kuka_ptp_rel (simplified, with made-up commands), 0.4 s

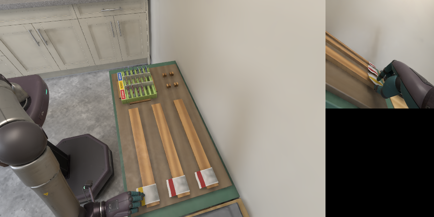R joints 56 78 -14 81 -60 -82 25, 477 -418 50, 69 0 -72, 72 1 69, 3, tips 15 33 124, 16 58 126, 6 44 74, -10 40 66, -22 39 59. Torso joints 710. Base. Camera 519 -515 808, 18 54 -82, 96 -26 3

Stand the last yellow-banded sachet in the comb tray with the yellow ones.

PTP_REL {A1 -0.25, A2 -1.34, A3 -0.12, A4 0.90, A5 -0.14, A6 0.15, A7 0.44}
GRIP(0.0)
SET_thumb({thumb_x 0.7, thumb_y 5.9, thumb_z -2.9})
SET_index({index_x 0.5, index_y -7.0, index_z -3.3})
SET_middle({middle_x 0.1, middle_y -0.4, middle_z -2.7})
SET_ring({ring_x 0.0, ring_y 0.0, ring_z -3.4})
SET_little({little_x 0.9, little_y -0.1, little_z -2.0})
